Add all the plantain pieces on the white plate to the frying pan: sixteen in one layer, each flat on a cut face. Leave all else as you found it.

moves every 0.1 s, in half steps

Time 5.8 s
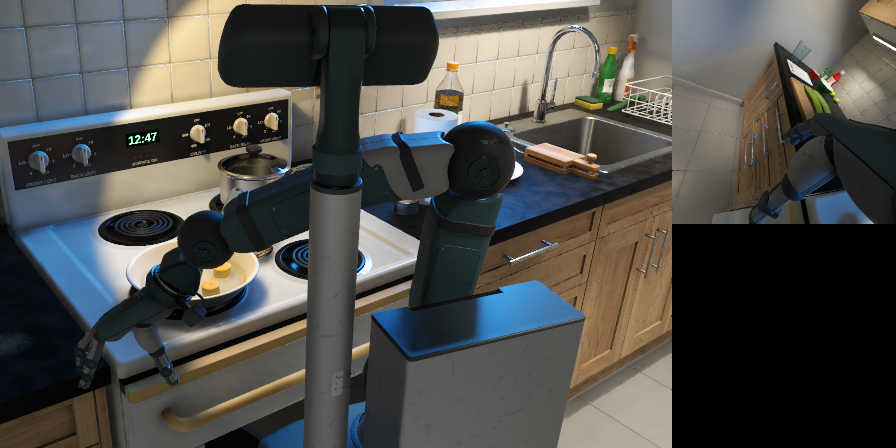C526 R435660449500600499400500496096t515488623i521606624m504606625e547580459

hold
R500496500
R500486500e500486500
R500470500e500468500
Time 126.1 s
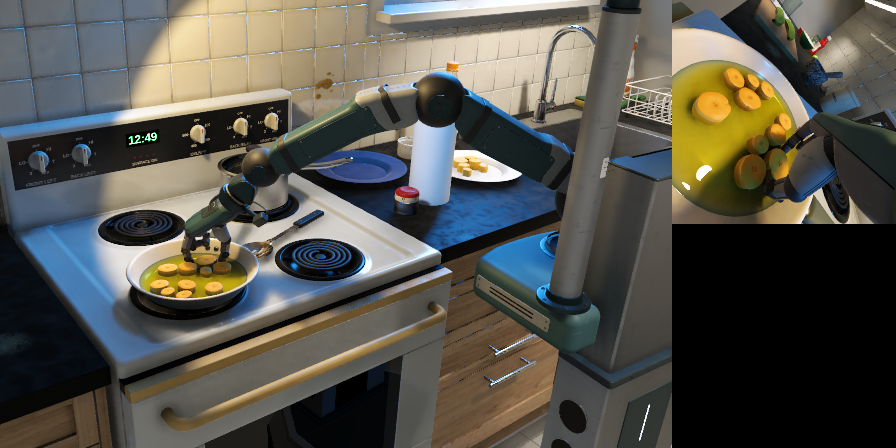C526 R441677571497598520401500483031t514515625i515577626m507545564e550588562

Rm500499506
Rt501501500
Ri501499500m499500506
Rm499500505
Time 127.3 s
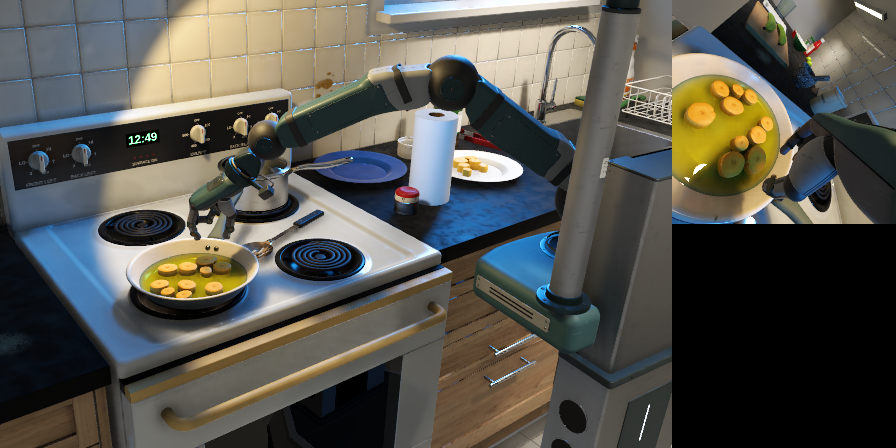C526 R445662575497598520401500485025t515519624i515573625m506544573e555580562

R560430559500510500500t500501500m500500501
R569444567500514500500i500502500
R575456572499516499500
R578464575497518500500
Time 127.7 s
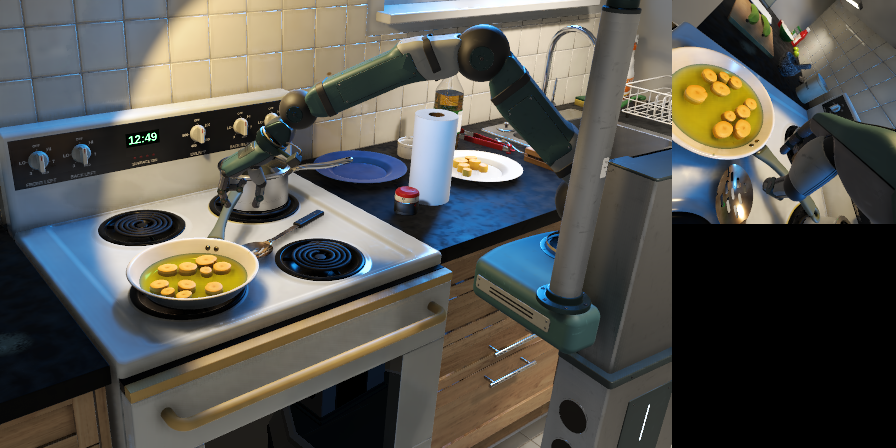C526 R460650589498598520400499495026t515518624i516575626m506544575e568567566

R581468578497520500500
R579468579494522500500
R578468581494526500500
R579468579493528502500
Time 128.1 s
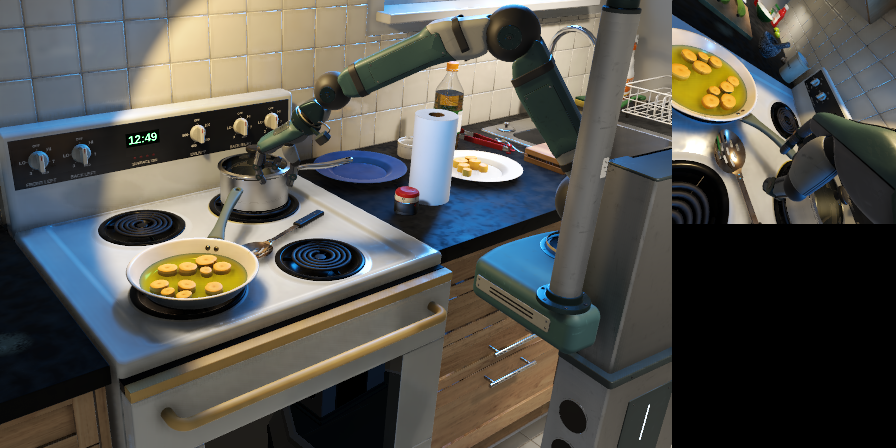C526 R476644604500599516401498513026t515518624i516575625m506544575e581558569

R579468579494528503500
R581468581494530503500
R582468582492532503500
R581468581492532503500
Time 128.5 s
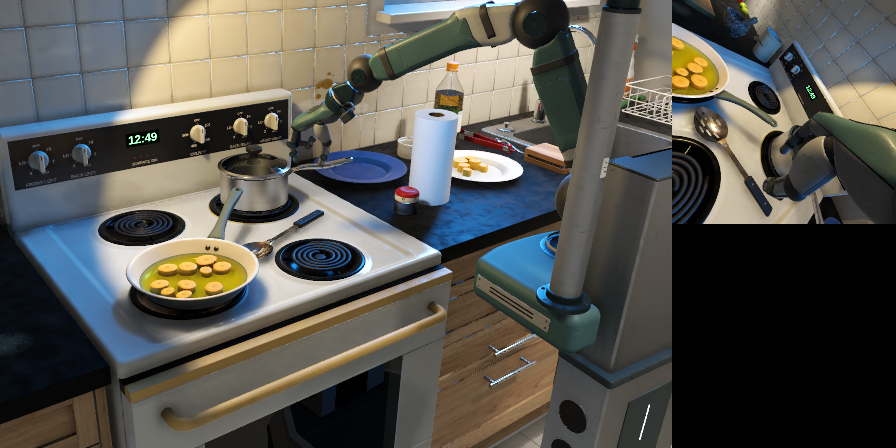C526 R493637620500599510406496535026t515518624i516575625m506544575e593553570

R581468581493534504500
R582468582492534506500
R582468582492536506500
R582468582492536506500
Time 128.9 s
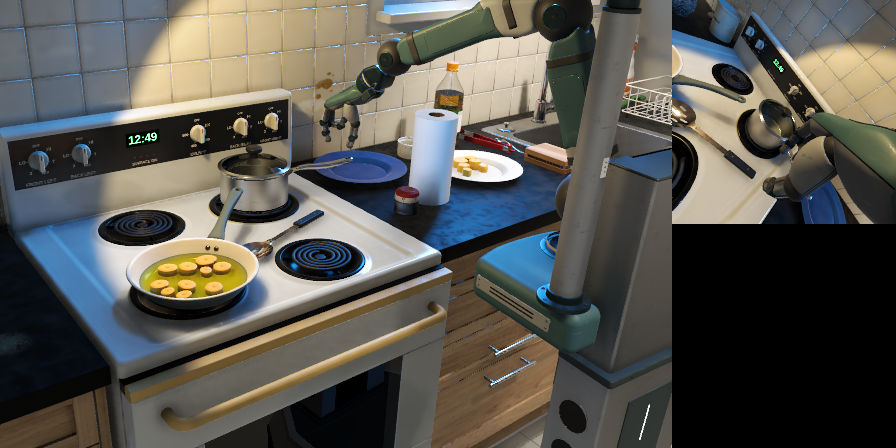C526 R510630636497600505418495558026t515518624i516575625m506544575e602550570

R582470582493536507500
R582470579493536507500
R582472579493538507500
R582472579493538510500
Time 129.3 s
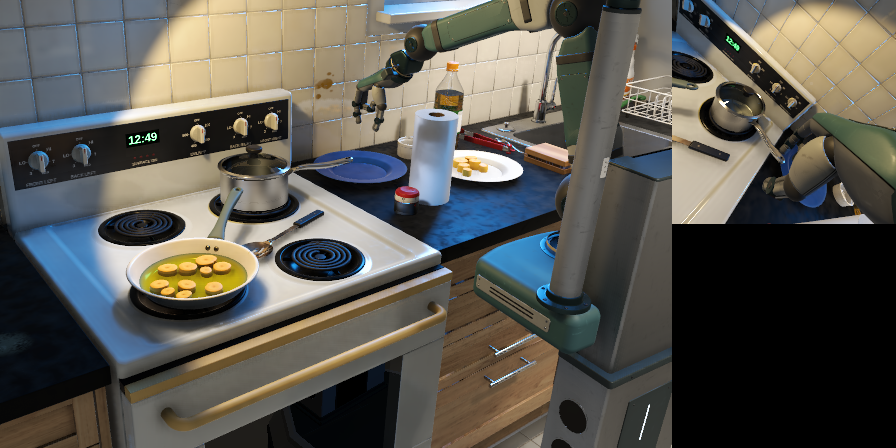C526 R526624651491600500437494578026t515518624i516575625m506544575e609548570

R581474578495536509500
R582474579495536509500
R582474579495538509500
R583474578495538512500
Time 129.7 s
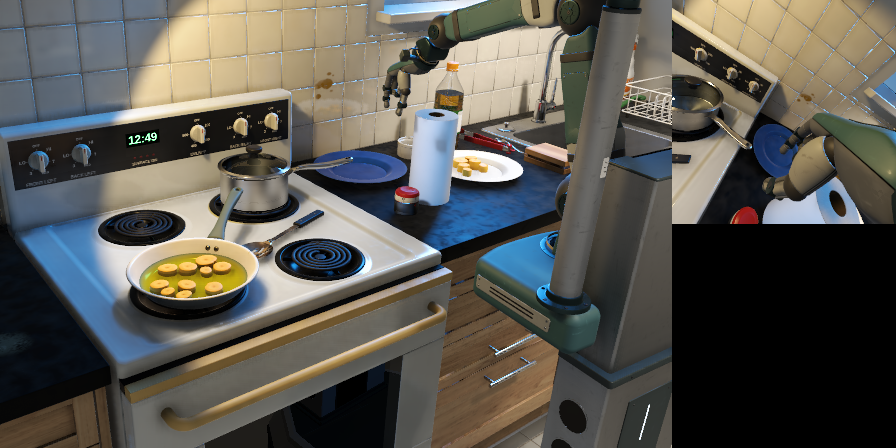C526 R542618667484599499461495592026t515518624i516575625m506544575e612548571

R586474578496538510500
R588474579496536510500
R588476579496536510500
R588480579496534510500
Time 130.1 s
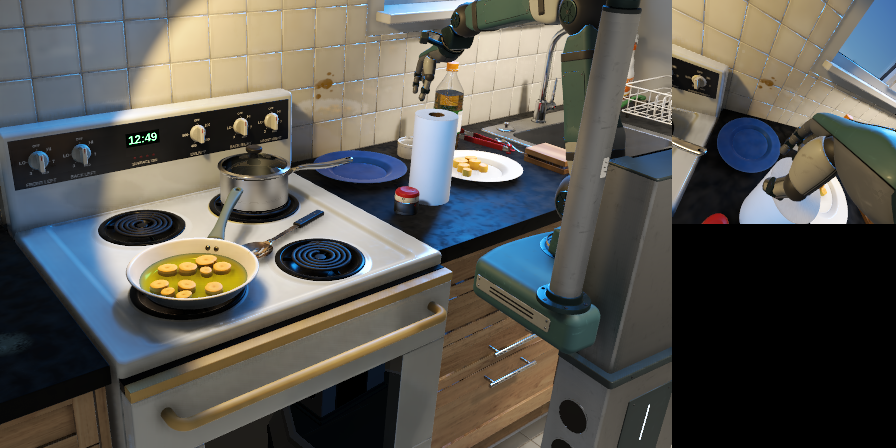C526 R559613683476597501487496599026t515518624i516575625m506544575e614548574

R589484578499534510500
R590488579499534510500
R590494579499532510500
R589502578500530508500
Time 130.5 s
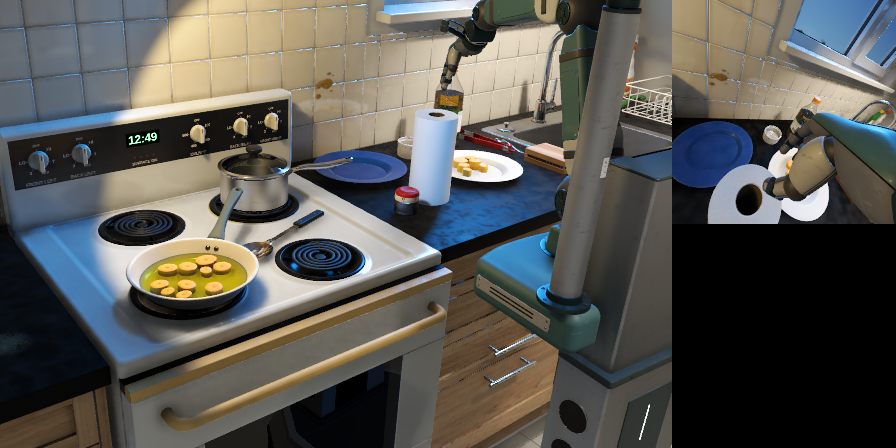C526 R577611699469595506511498599026t515518624i516575625m506544575e616550581

R588516576499528507500
R586528575499526507500
R582542574500524506500
R576554568502522507500
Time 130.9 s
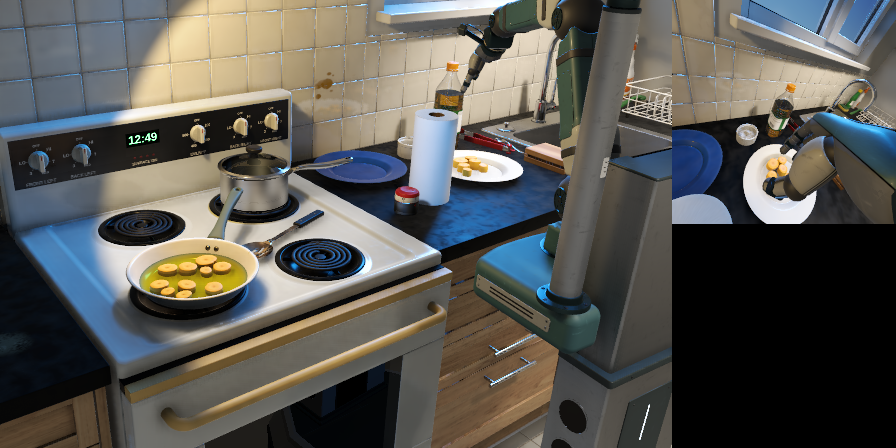C526 R593618715466593511530500595026t515518624i516575625m506544575e618554593

R570566563502518504500
R566574559501516501500
R561580557501514501500
R558584552501512501500
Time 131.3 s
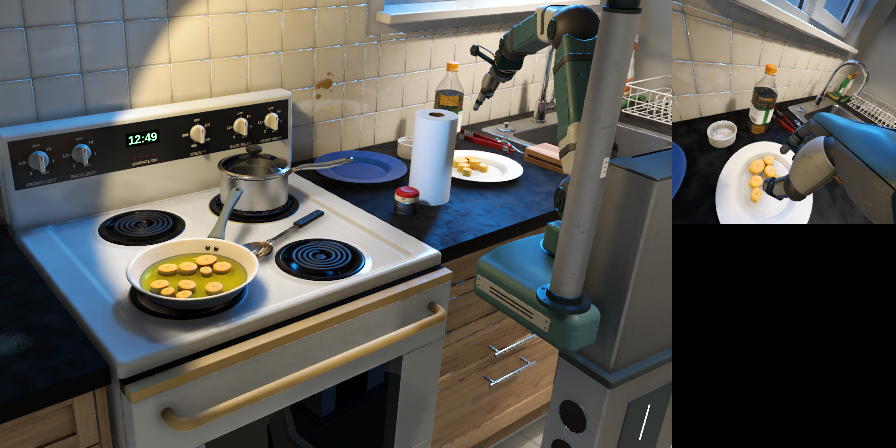C526 R606633727465593515540500592026t515518624i516575625m506544575e620562605

R554588548501510501500
R550588546500508500500
R547584544501508499500
R541576538503506500500
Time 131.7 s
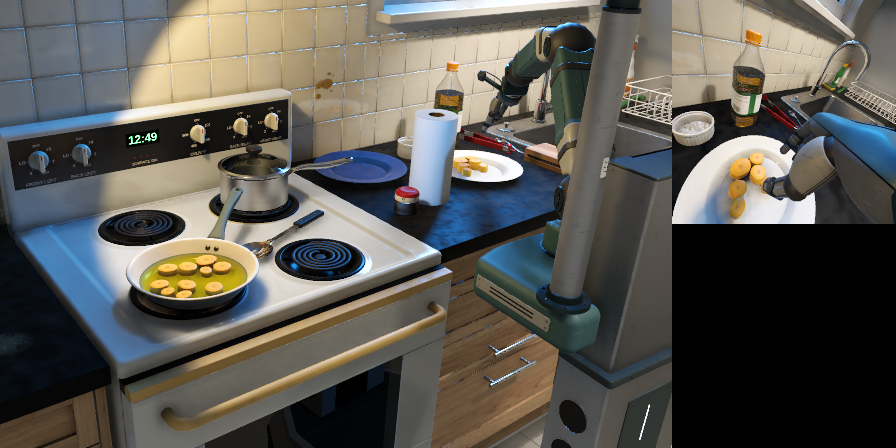C526 R616652737466592517545500589026t515518624i516575625m506544575e623572617

R535560530503506500500
R528546523500504500500
R519532518500502500500
R512518511
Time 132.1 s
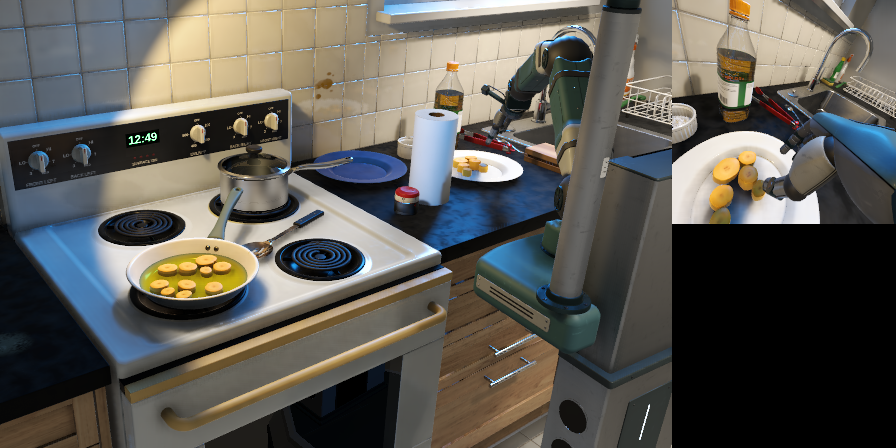C526 R621661742466592518548500588026t515518624i516575625m506544575e625580623

R507508504
hold
hold
R500500500500500500500
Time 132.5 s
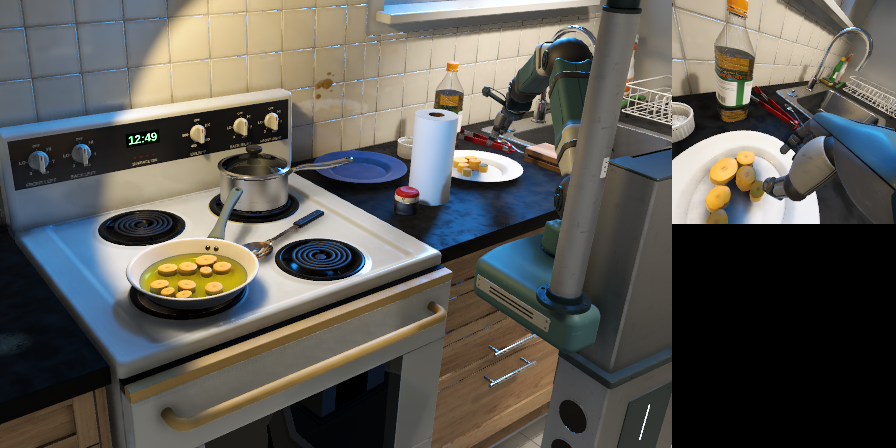C526 R622661742467592518548500588026t515518624i516575625m506544575e626580624

hold
hold
R490504505501500501500
R479512511
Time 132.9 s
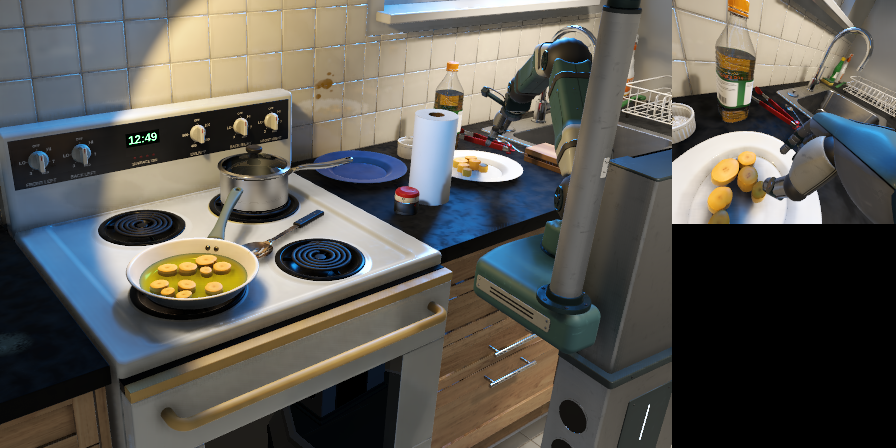C526 R620662743466592519548500588026t515518624i516575625m506544575e625581624

R467528515502500504500
R461544518502500504500
R468556514502500504500
R482560508
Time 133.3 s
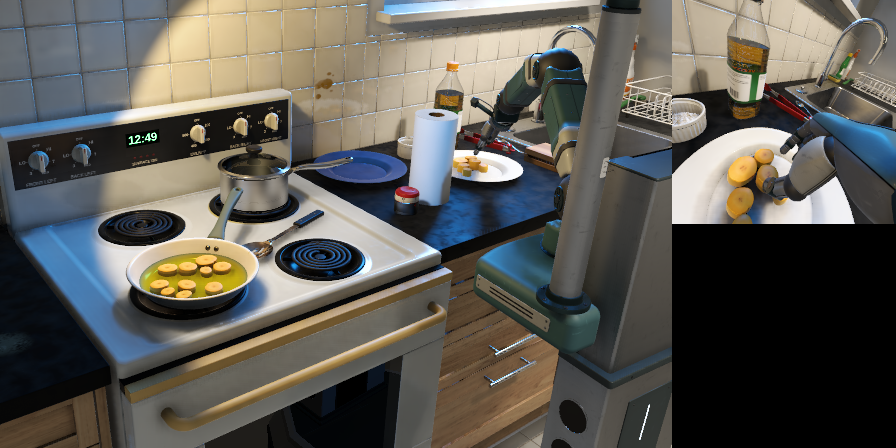C526 R614672746463591519548500588026t515518624i516575625m506544575e623587628

R493554502
R497544500
R500530500
R499518501
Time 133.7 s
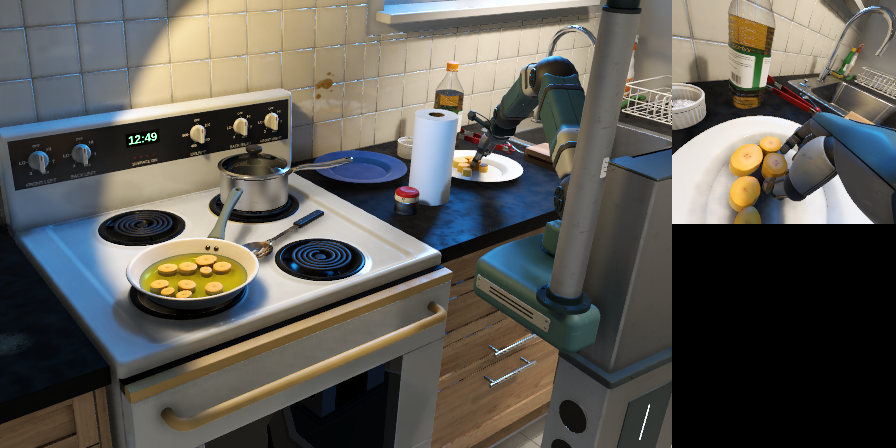C526 R613680746463591520548500588026t515518624i516575625m506544575e622592631

R500508500
hold
hold
Rt500505500i500495500
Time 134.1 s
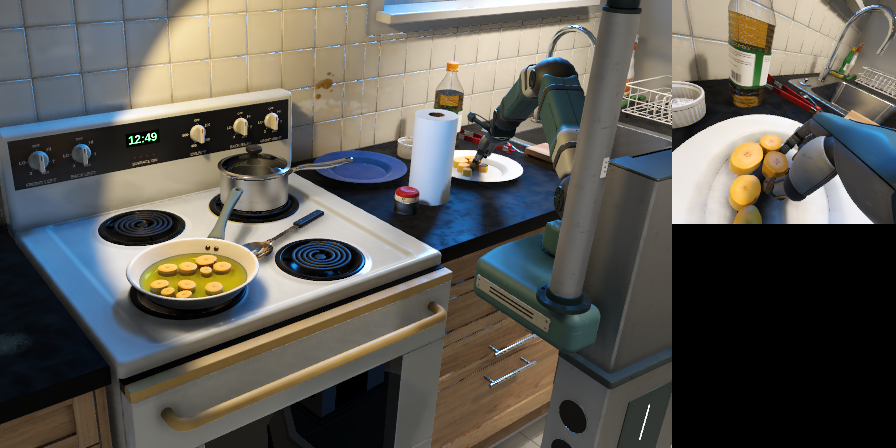C526 R613681746463591520548500588026t515519624i516575625m506544575e622592631

hold
Rt500505500i500495500
Rt500504500i499495500
Rt500504500i499495500
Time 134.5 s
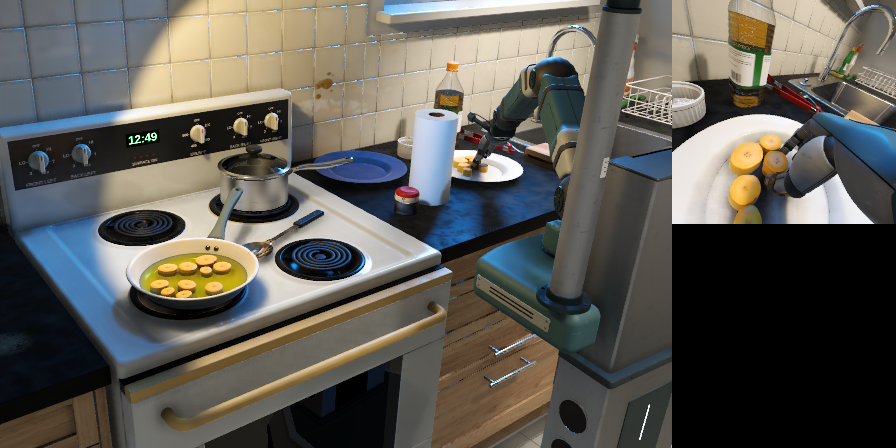C526 R613681746463591520548500588018t515524625i515570626m506544575e622592631

Rt500502499i500497499m500500499
Rt500506498i501494498m500500497
hold
Rt501507499i501494499m500500497
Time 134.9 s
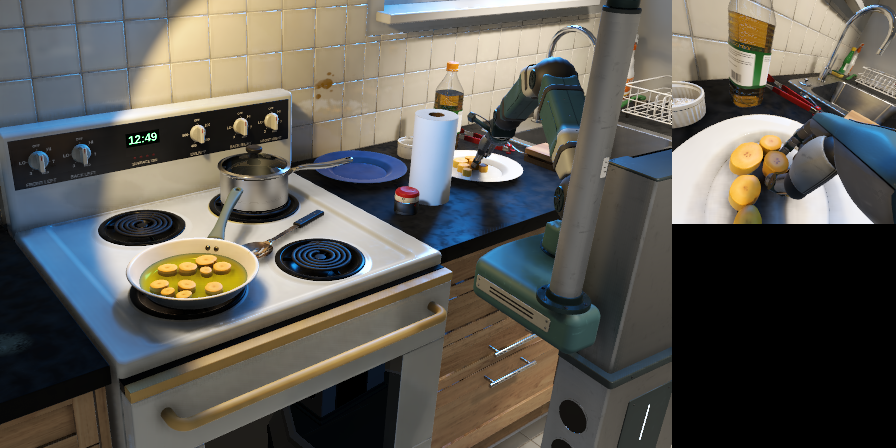C526 R613681746463591520548500588017t515524624i515569625m506544572e622592631

Rm500500497
Rm500500497
Rt500506499i500493499m500500497
hold
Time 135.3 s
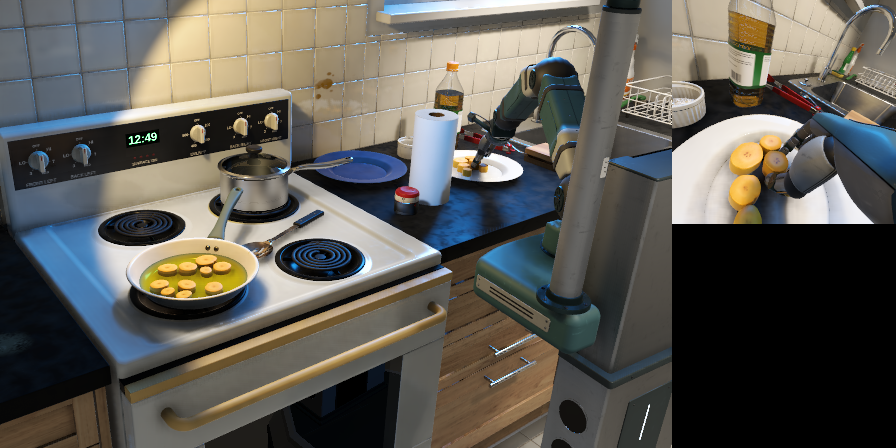C526 R613681746463591520548500588017t515524624i515569625m506544568e622592631

R500498500m500500497
R500488500
R497474500
R490454496500498500500m500501498
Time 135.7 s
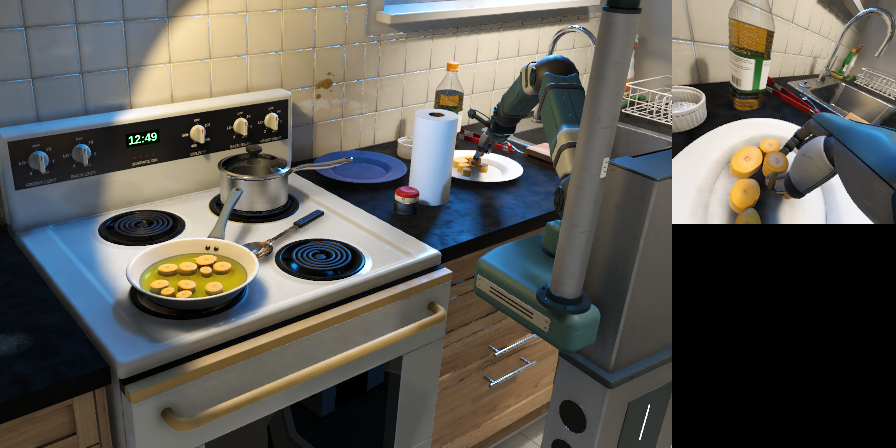C526 R613677746463591519547500588017t515524624i515569626m506544566e622591631

R480436492500496500500
R459422489500494500500
R439418487500490500500
R425420487500488500500
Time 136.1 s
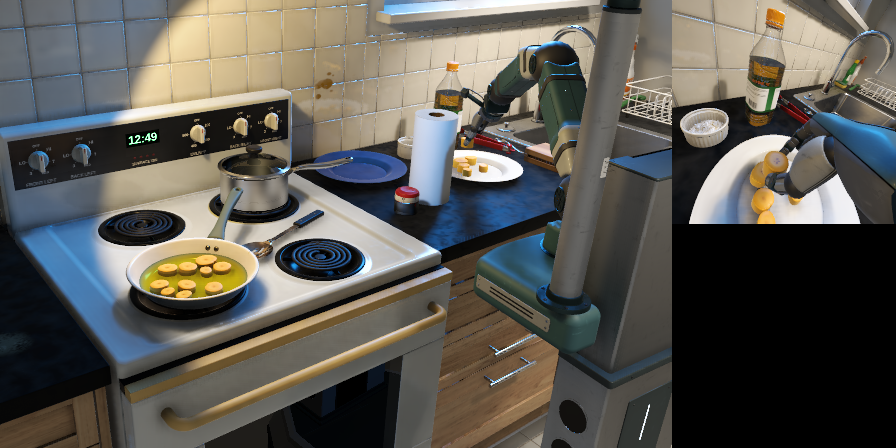C526 R603661744462591518543500591017t515524624i515569626m506545564e620583626

R416424487500486500500
R409428486500486500500
R407434482500486500500
R404436479500486500500
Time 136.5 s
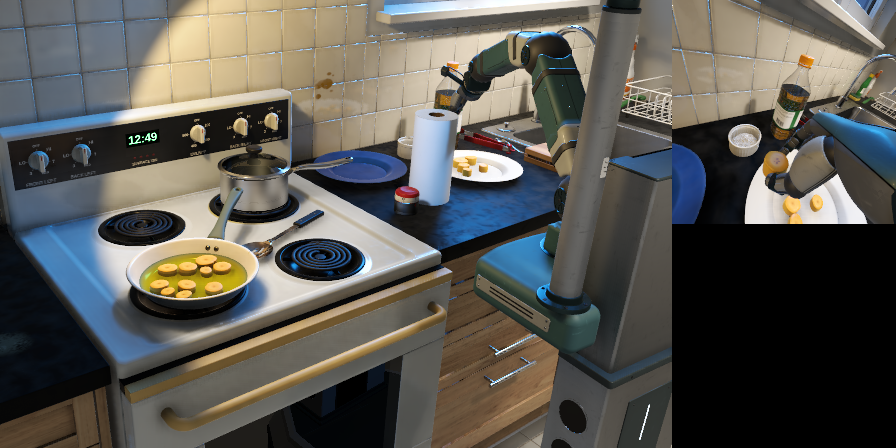C526 R584646740461591514533500594017t515524624i515569626m506545564e613577621

R404438476500486500500
R403444469500484500500
R403448464500484500500
R406454454500484500500
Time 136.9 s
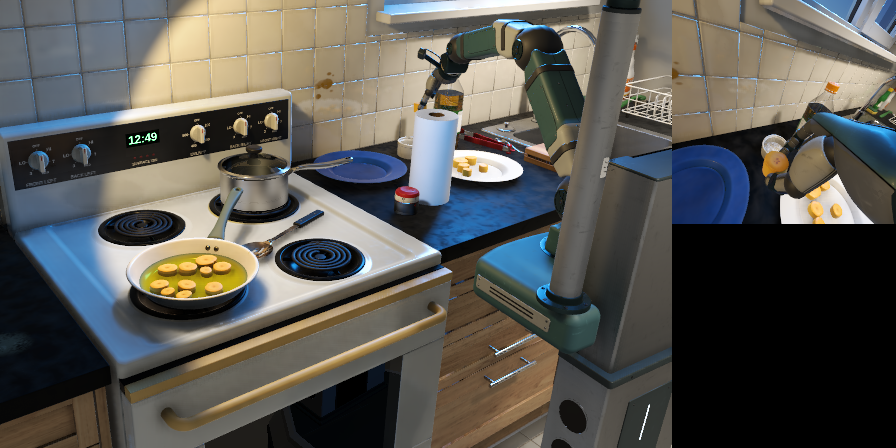C526 R565634733460591510522500597017t515524624i515569626m506545564e607574616

R409460445499484501500
R410468435499484501500
R411474428500484500500
R418482421500484500500
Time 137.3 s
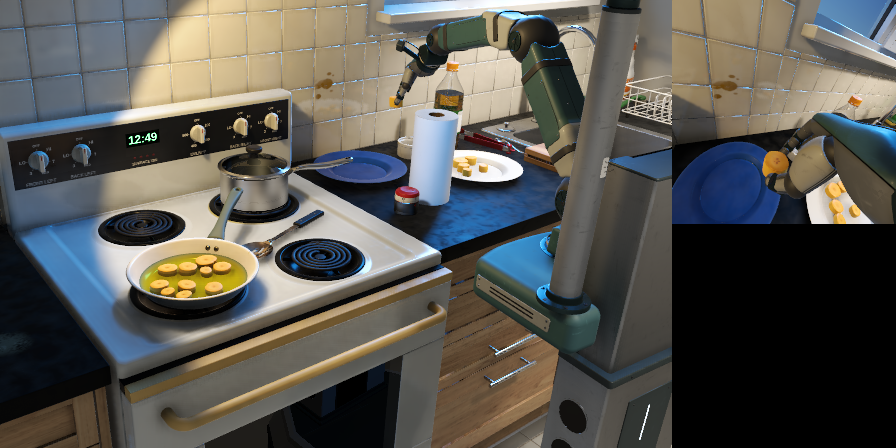C526 R546628719459591505511500599017t515524624i515569626m506545564e602568609

R423486415500484500500
R428494411500484500500
R432500406500484500500
R436506405499484499500t499506499i502493498
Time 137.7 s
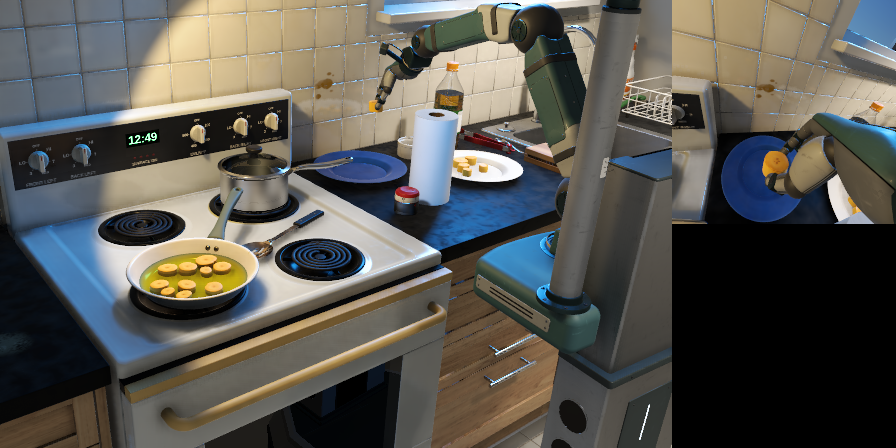C526 R532627700458591500499499600017t515524624i515569626m506545564e600561598

R439508402499482499500
R440514400500482500500
R444516399500482500500
R447518399497482500500
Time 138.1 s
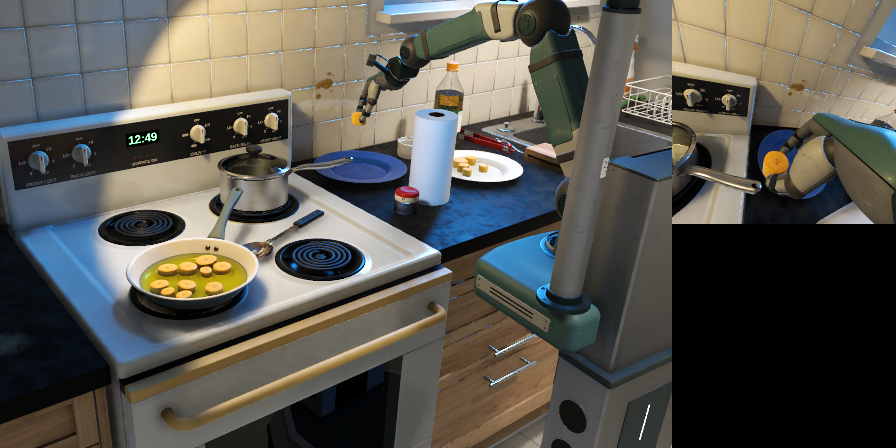C526 R521630679459591495486499599018t514524624i516568625m506545564e599556588

R448520397497482500500
R450522398500482500500
R450524396500480500500
R451524397500480500500
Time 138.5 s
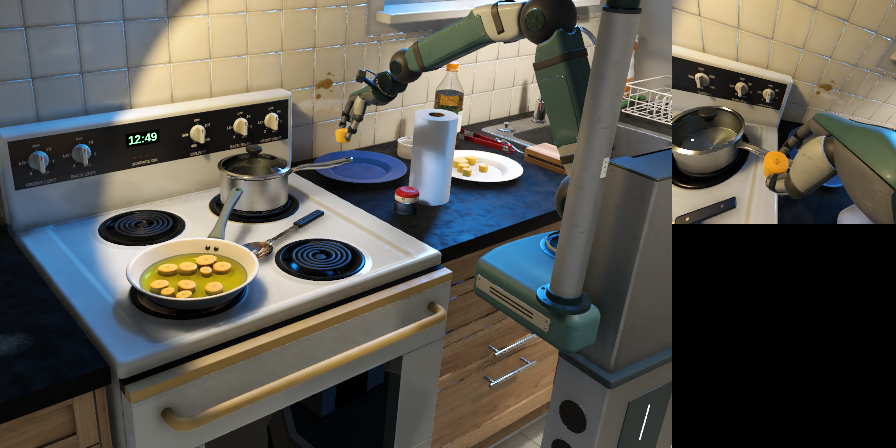C526 R511635658460591489472499596018t514524624i516568625m506545564e599553581

R451522397499480499500
R451522397497480500500t502507499i500494499
R450522396499480501500
R450520396500478500500
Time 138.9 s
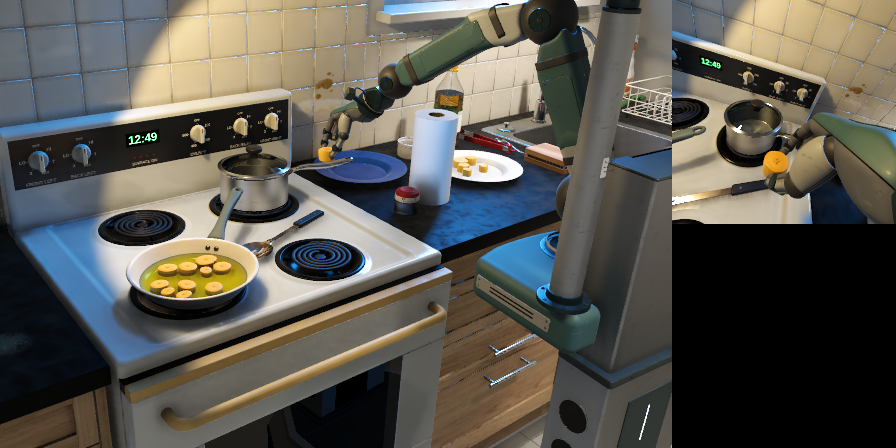C526 R501640637462591483458499591018t515524624i515569625m506545564e598552575

R448520397500478500500
R447518396500478500500
R447518396497478500500
R447518396499478501500
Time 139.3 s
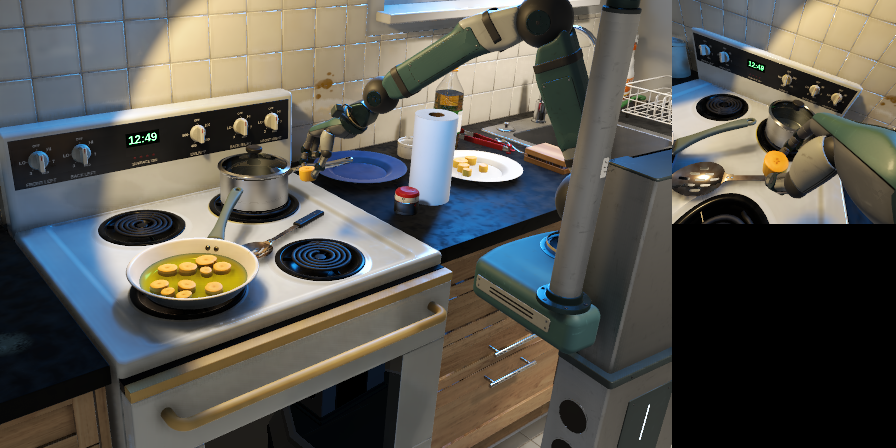C526 R490644616466591477444500583017t515524624i515569625m506545564e595552571

R445518397500478500500
R445518397500478500500
R447520396500478500500
R447522396499478501500
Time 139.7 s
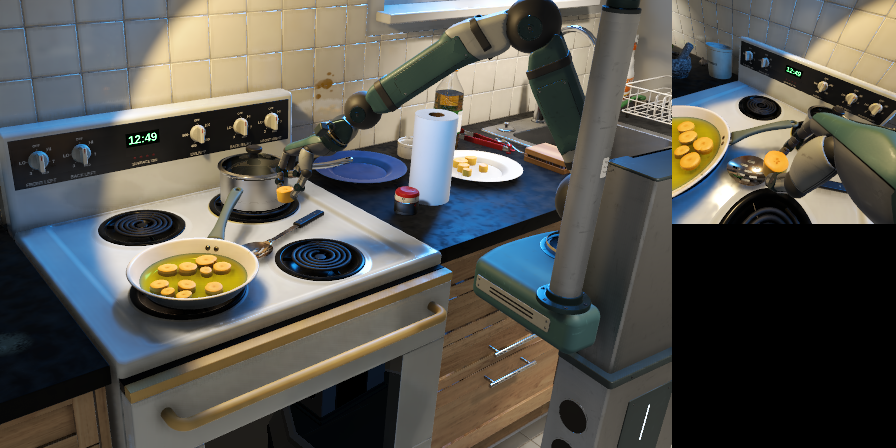C526 R480648594470591472431500573017t515524624i515569625m506545564e589554567

R448522397499480501500
R447524399499480501500
R448526400500480500500
R450526407500482500500
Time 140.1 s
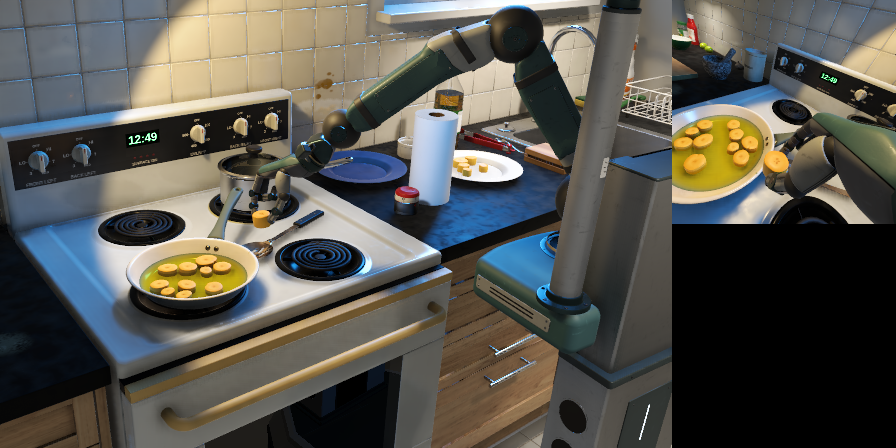C526 R469654574474591468421500562017t515524624i515569625m506545564e580558563

R456526418500484500500
R465524432499488501500
R473520447499492501500
R480514465499494501500
